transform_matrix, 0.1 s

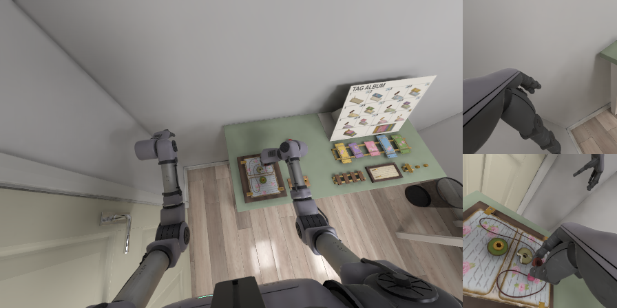R 444 -234 77, 0 0 -100, 20 98 0, 4, tips 15 32 125, 21 55 127, 5 45 62, -12 43 55, -28 40 50. L 580 241 196, 0 0 -100, -100 0 0, 96, tips 15 12 123, 26 -105 124, 5 -106 125, -16 -106 122, -40 -102 103. Base. Camera 215 -8 906, 36 -5 -93, -15 -99 0
right matrix: -0.980 0.198 0.001 0.444 0.198 0.980 -0.002 -0.234 -0.001 -0.001 -1.000 0.077; gripper: 0.004; thumb: 0.015 0.032 0.125; index: 0.021 0.055 0.127; middle: 0.005 0.045 0.062; ring: -0.012 0.043 0.055; little: -0.028 0.040 0.050
left matrix: 0.000 -1.000 0.000 0.580 -1.000 0.000 0.000 0.241 0.000 0.000 -1.000 0.196; gripper: 0.096; thumb: 0.015 0.012 0.123; index: 0.026 -0.105 0.124; middle: 0.005 -0.106 0.125; ring: -0.016 -0.106 0.122; little: -0.040 -0.102 0.103
base: 0.000 0.000 0.000

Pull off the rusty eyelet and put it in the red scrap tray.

right matrix: -0.922 0.387 0.002 0.461 0.387 0.922 0.003 -0.268 0.000 0.004 -1.000 0.078; gripper: 0.000; thumb: 0.020 0.053 0.118; index: 0.020 0.037 0.119; middle: 0.005 0.045 0.063; ring: -0.012 0.043 0.056; little: -0.027 0.040 0.051
left matrix: 0.000 -1.000 0.001 0.580 -1.000 0.000 0.000 0.240 0.000 -0.001 -1.000 0.196
